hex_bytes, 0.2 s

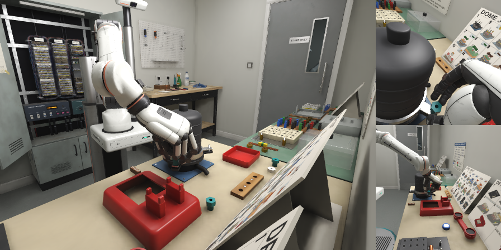R -40 271 565, 3 96 28, 99 1 -15, 30, tips 22 41 177, 33 93 179, 9 92 178, -14 57 93, -30 55 84. Base. Camera 361, 0 29 96, 100 -1 0

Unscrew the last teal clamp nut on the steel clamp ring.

8097FB8056FD801BF6D347FD83F8008007B48008007C1800800800800800800800800800800
